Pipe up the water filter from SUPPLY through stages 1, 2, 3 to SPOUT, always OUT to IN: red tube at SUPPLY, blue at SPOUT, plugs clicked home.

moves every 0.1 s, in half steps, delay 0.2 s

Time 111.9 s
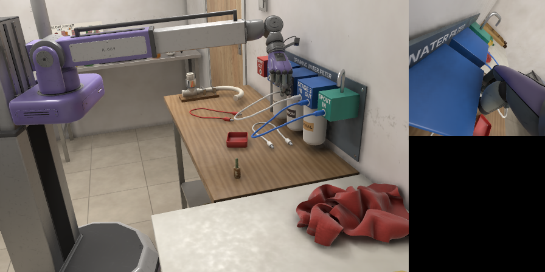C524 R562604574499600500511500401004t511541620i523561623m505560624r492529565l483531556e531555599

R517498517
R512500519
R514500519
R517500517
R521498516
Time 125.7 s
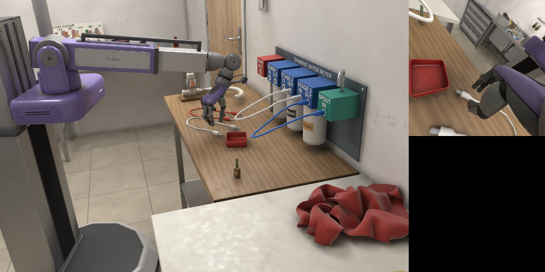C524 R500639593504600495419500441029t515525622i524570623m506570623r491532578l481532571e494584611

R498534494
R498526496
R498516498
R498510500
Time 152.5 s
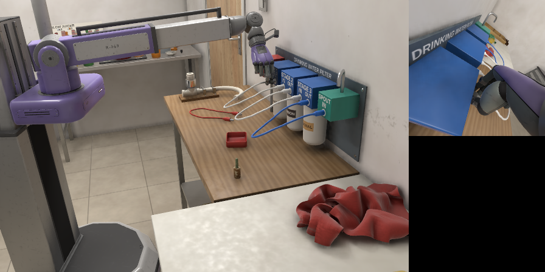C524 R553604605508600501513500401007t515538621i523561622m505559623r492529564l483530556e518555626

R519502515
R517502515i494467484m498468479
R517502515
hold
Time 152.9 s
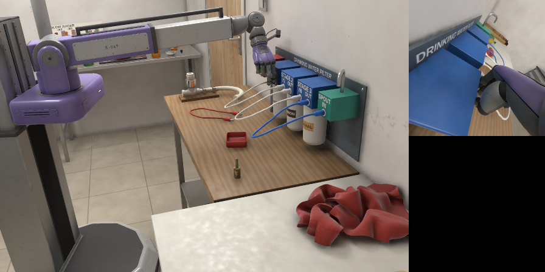C524 R554603605508600501512500401007t514538621i524561623m506560624r492529564l483531557e519555626

hold
R509502507
R500500502
R494498498
R490498497
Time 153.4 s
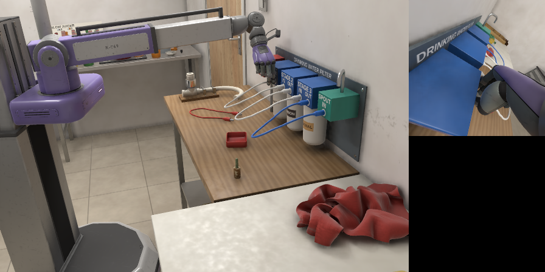C524 R554603606509600501513500401007t514538621i524561623m506560624r492529564l483531557e518555626

R490498497
hold
hold
R496496498
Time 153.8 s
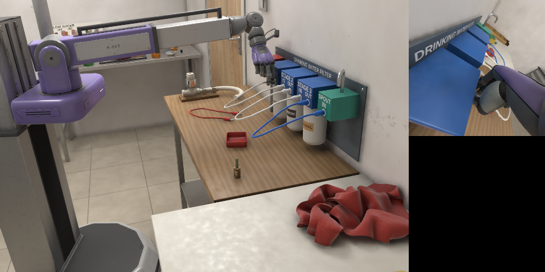C524 R554603605509600502514500401007t516538621i524561623m506559624r492529564l483531557e517554625

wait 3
Rt508547463i494468485m497470480
Rt504532481i496481493m499482489r499500503l501500505
Rt500504497i499499499m500501497r499502510l500499508
Rt499489501i500508500m501510499r499501508l499501509
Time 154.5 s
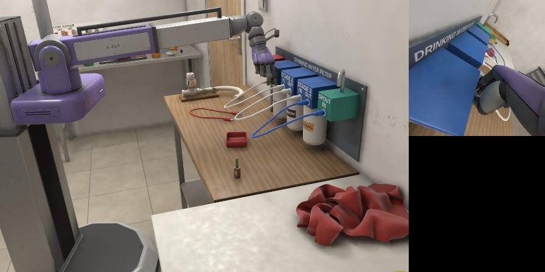C524 R554603605509600502514500401007t516538621i523561623m505559624r492529565l483531557e517554625

Rt499487501i501509500m504511499
Rt499486501i501508500m502509500r500501503l500501503
Rt500495500i500503500m501503500r500501503l500501502
Ri500499500r500501503l500501502
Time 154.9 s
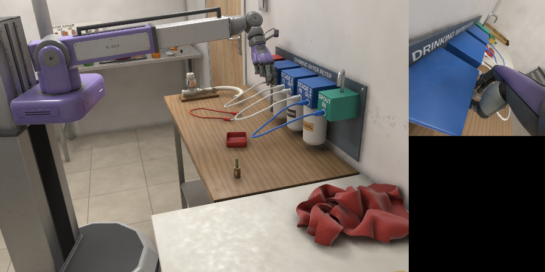C524 R553603605509600502514500401029t515526622i524570623m507570622r491530575l482532566e517554625

R496496496t500502500l500501504
R485492493
R471484488
R451472484
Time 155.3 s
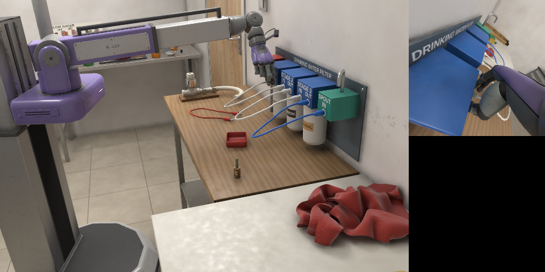C524 R553603605509600502514500401029t515525622i524569623m507570622r491531578l482533569e517554625

R437464491502504494500l500500501
R437464515502512480500
R445474535507518465500
R453490536512520453500
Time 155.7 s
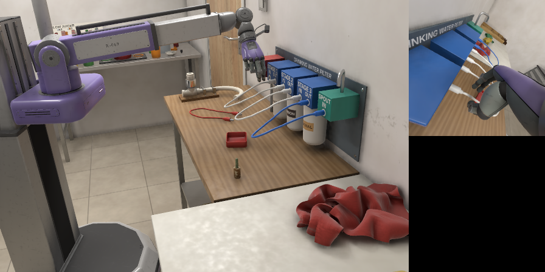C524 R541597605516599502510500400029t515526622i524569623m507570622r491531578l482532570e503549624

R454506530518520444500
R454520526522522444500
R454536524524524454500
R450556528530528472500
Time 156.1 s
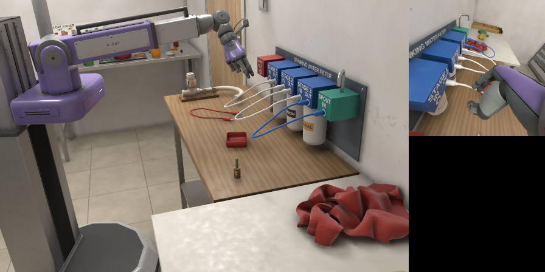C524 R533597612552585507497511401029t515526622i524569623m507570622r491531578l482532570e481554628

R448572528531532489500
R450580528529532508500
R456578526522530524500
R466570523511526541500
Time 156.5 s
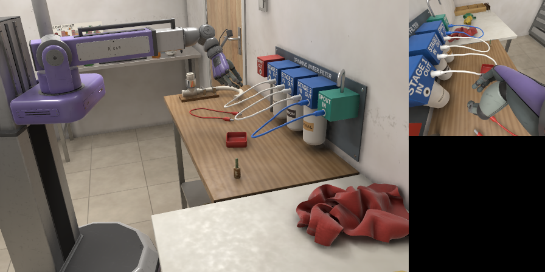C524 R524609618564576510480530407029t515526622i524569623m507570622r491531578l482532570e472563630

R476558520502522554500
R481550518497520560500
R483546517493520559500
R484544521490518553500
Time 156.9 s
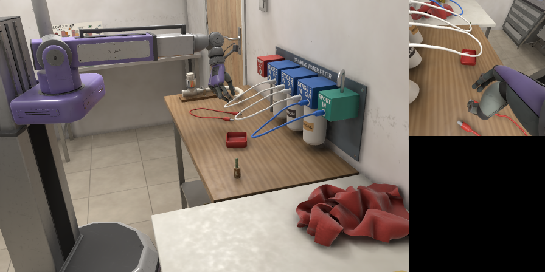C524 R516626624536593504451523416029t515526622i524569623m507570622r491531578l482532570e485571637

R486542521491514543500
R489532517496510524500
R491520511499506510500
R494508504500502504500
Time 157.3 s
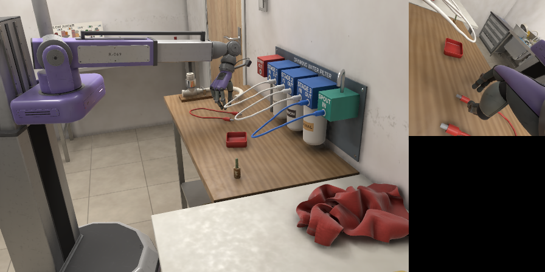C524 R512635628508600497438502421029t515526622i524569623m507570622r491531578l482532570e499581644

hold
hold
hold
hold
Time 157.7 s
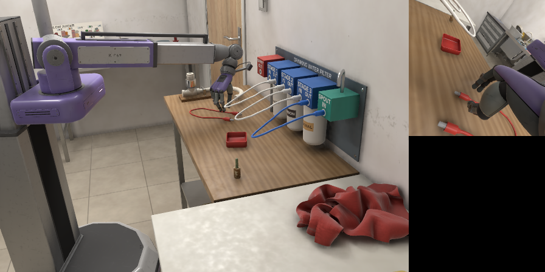C524 R512636629506600497438501422029t515526622i524569623m507570622r491531578l482532570e500582644

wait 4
R498498500
hold
hold
hold
R500510494500502502500
R499522490
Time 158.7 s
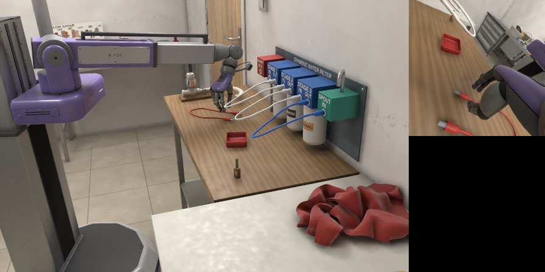C524 R511636629506600497438501422029t515526622i524569623m507570622r491531578l482532570e500582645

R499534490
R499540492
R500534496
R498524498
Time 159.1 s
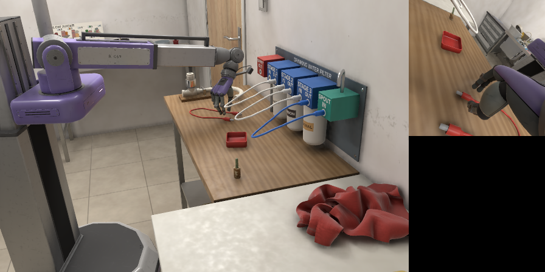C524 R512642627505600496437500422029t515526622i524569623m507570622r491531578l482532570e501588643

R498516498
R498510498
hold
hold
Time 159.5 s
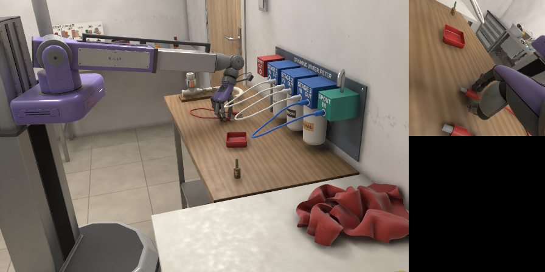C524 R512647627505600496437500422029t515526622i524569623m507570622r491531578l482532570e501592643

Rm499500501
hold
Ri500501501
Rt500504500i500498500m500496500
Ri500495500m500495500
Rt500504500i500493500
Rt500504500m500495500
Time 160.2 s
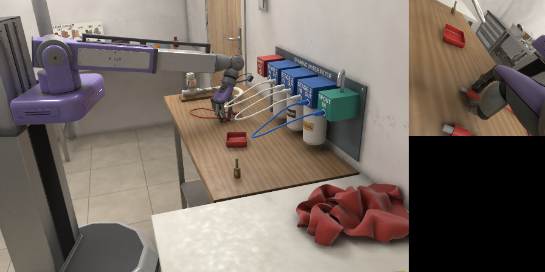C524 R511647627505600496437500422028t515526622i524569623m506569623r491531578l482532570e501592643

Ri500495499m500495500
Rt500503500i500495499m500495500
Rt500503500m500495500
Rt500504500i500499500m500495500
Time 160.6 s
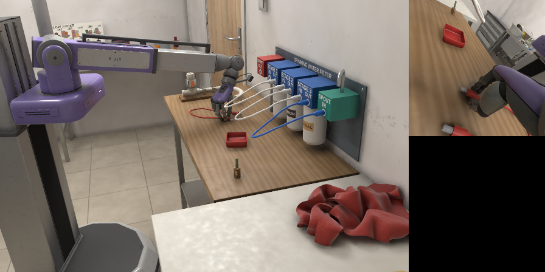C524 R511647627505600496437500422016t515532622i524562623m506563623r491531578l482532570e501592643

Rt500499500i500504501m500495500
Rt500501500i499502501m500499500
Rt501509497i499498500m499496498r500499498l501500499
Rt502518493i499492498m499493496r500499496l501499496
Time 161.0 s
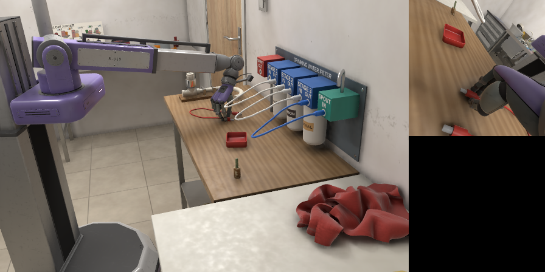C524 R511647627505600496437500422013t515532622i524562623m507559623r491531578l482532570e501592643

Rt502521492i499490498m499489495
Rt502520492i499490497r500499496l501499496
Rr500499496l501500496
Ri498490497m500489495r500499496l501500496
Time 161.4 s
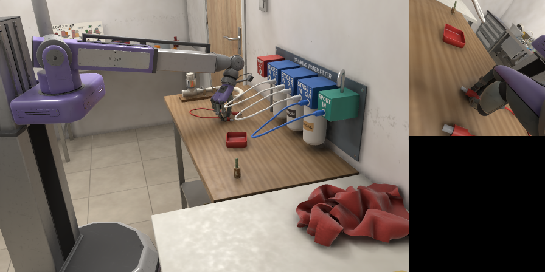C524 R511647627505600496437500422009t516536621i524561623m506559623r491530575l483531566e501592643

Rr500499496l501500496
Rr500499496l501500496
R498500500r500499496l501500496
R489492507r500499496l500500497
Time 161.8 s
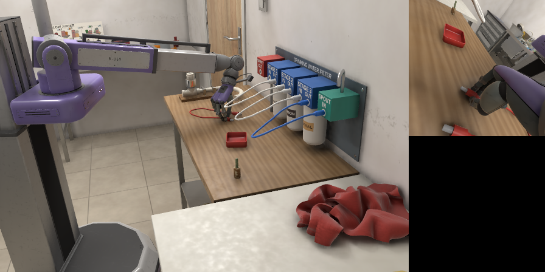C524 R511647627505600496437500422008t516536621i524561622m507559623r492529571l483531562e501592643

R477480518r500500496
R462462527502496498500
R454446530504492494500
R452430522505484484500r500500497
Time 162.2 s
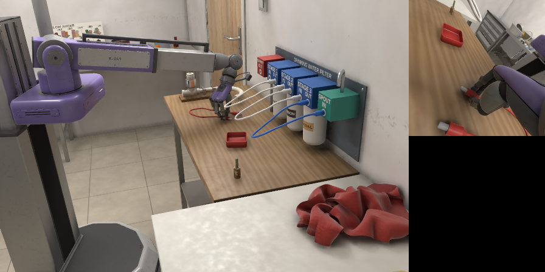C524 R508645630505600497437501422009t516536621i524561622m507559623r492528566l483531557e496588646

R455422512508476471500
R464420499507470465500
R475422490505468463500
R489422483501466462500
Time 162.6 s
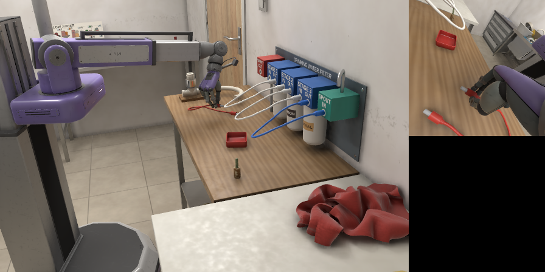C524 R500632635517598501447510416009t516536621i524561622m507559623r492528565l483531556e481577648

R498424478499466462500
R512424473493464468500
R526422470488464477500
R546426470483464487500
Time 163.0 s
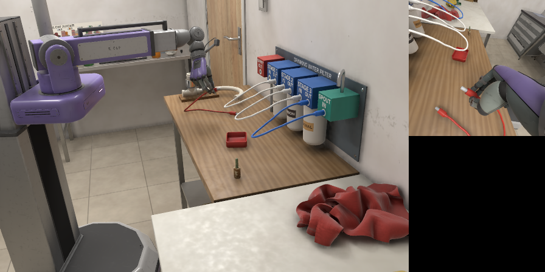C524 R498616632542590510474522406009t516536621i524561622m507559623r492528565l483531556e460564641

R562434469480464496500
R570454474479470514500
R571476480481480534500
R569496486482488546500
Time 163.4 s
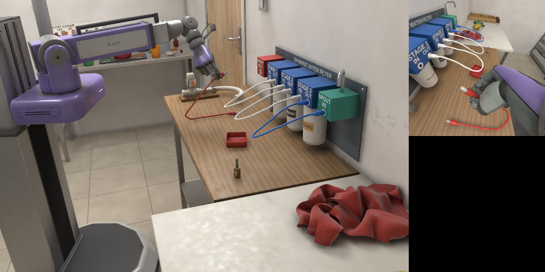C524 R509599625546588512505511401009t516536621i524561622m507559623r492528565l483531556e461554635

R563510487486496549500
R553526486489500543500
R543534483491500535500
R527532482494500521500
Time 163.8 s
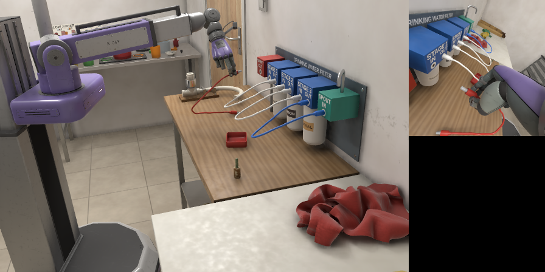C524 R522599622514599504511503401009t516536621i524561622m507559623r492528565l483531556e488552637

R515524485497500510500
R505514490
R500506494
R498500496
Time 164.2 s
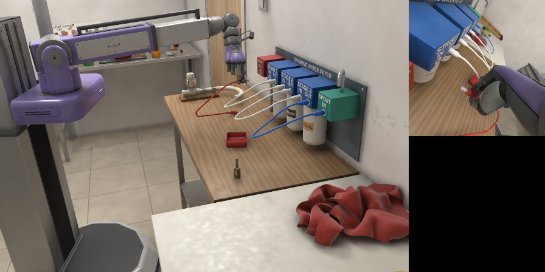C524 R527605619500600500511500401009t516536621i524561622m507559623r492528565l483531556e497556637

hold
hold
hold
R498498498
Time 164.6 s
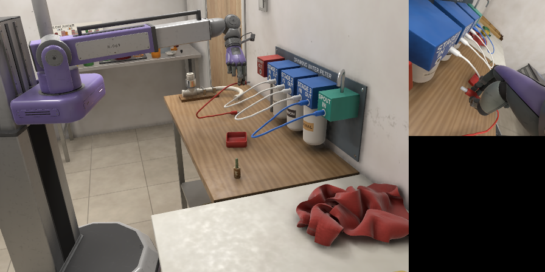C524 R527606618500600500511500401009t516536621i524561622m507559623r492528565l483531556e497557636

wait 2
R519490490500496498500
R541484485500492498500
R557482485502490496500
R561484489502490496500
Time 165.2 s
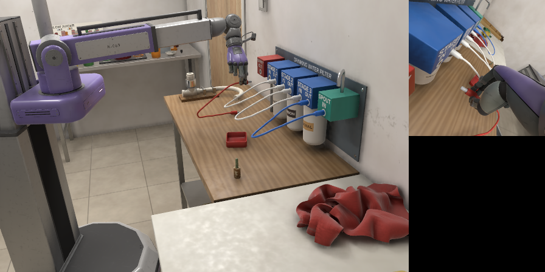C524 R532605617501600500513500401009t516536621i524561622m507559623r492528565l483531556e500556635

R552488496500494496500
R538492501
R520496500500498498500
hold
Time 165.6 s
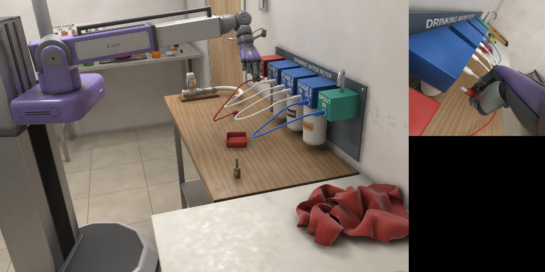C524 R543603616503600500518500402009t516536621i524561622m507559623r492528565l483531556e509554635

hold
hold
hold
hold
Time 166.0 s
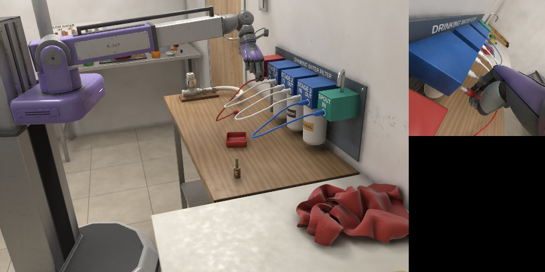C524 R544603616503600500519500402009t516536621i524561622m507559623r492528565l483531556e510554634

hold
hold
hold
R502496500502500498500
R506496502
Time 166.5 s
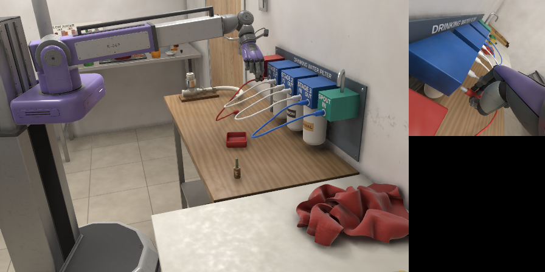C524 R544603616503600500519500402009t516536621i524561622m507559623r492528565l483531556e510554634

R508496501502500498500
R508496501
R506498502
R504498500
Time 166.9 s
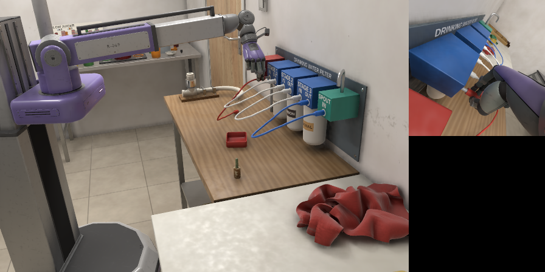C524 R546603617504600501519501402009t516536621i524561622m507559623r492528565l483531556e510554635

R504498500
R504496500
R506496500t501516494i499492498m498491496
R508496501t501514495i499493499m499492497
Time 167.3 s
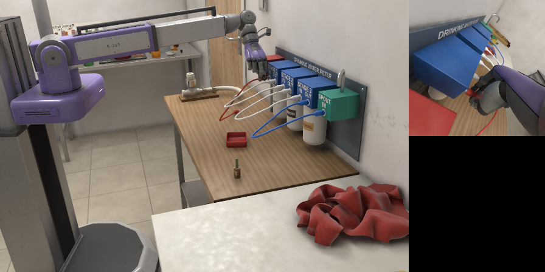C524 R547603617504600501519501402008t516536621i524561622m507559623r492528565l483531556e512554635

R510498501t501515494i499492498m499491496
R512498503t502517493i498491498m500490496
R498498498t503520492i498489497m499488495r500501498
R492498499
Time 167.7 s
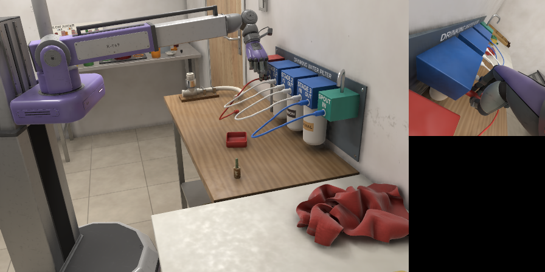C524 R549603617504600501518501402009t514536621i524561623m506559623r492528565l483531556e514554635

Rm499488495
hold
hold
hold
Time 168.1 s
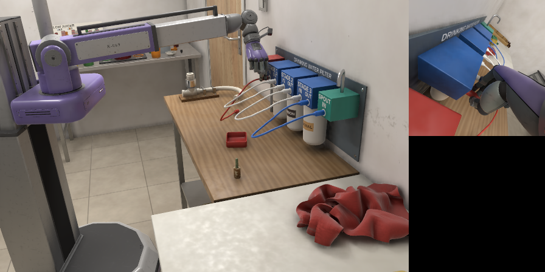C524 R548603618505600501519501402008t516536622i524561622m506558623r492529564l483531556e513554635

hold
R498498500t504533482i497482494m499481490r500500499l501500502
R500498502t508547465i495472488m498472482
R504498502t509549461i495470486m498471480
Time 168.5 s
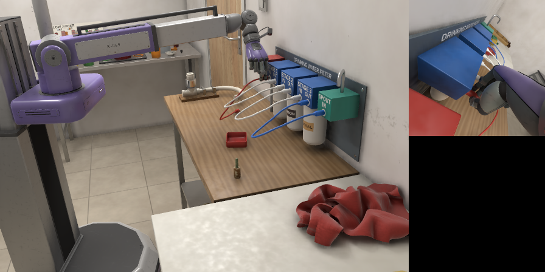C524 R549603618505600501519501402008t516536622i524560622m506558623r492529564l483531556e513554635

R506500502l500500501
R508500501500498500500i494469486m498470481
R508500503t510548461m498470480
R512500505t510549461m498469480l501500500
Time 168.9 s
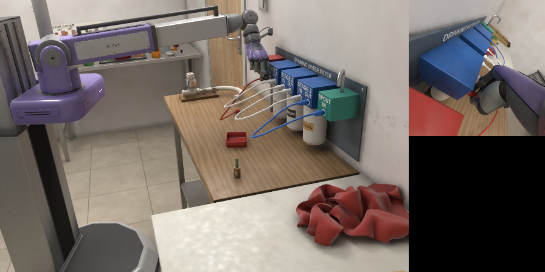C524 R549603618504600501519500402006t515538621i524561622m506558623r492529564l483531557e514554636

R517502509i494468485m498468479
R519502513
R521502514
R523502514
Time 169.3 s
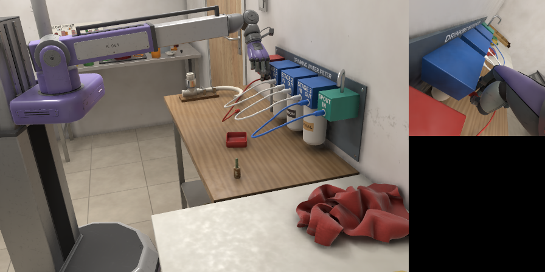C524 R550603618504600501519500402006t514538621i523561623m505559624r492529564l483531557e515554636

R521504514
hold
R517506513
hold
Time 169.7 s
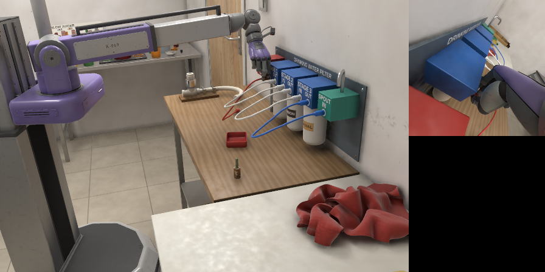C524 R551603619504600501518500402005t514540620i523562623m505560625r492529564l483531557e517554637

hold
R509504507t510544467i495469487m499468480
R500504500t509540472i496471489m499470483l500500501
R494502496t508539473i496473489m499471483l500500502
R492502495t507536478i496476491m499474486r499501500
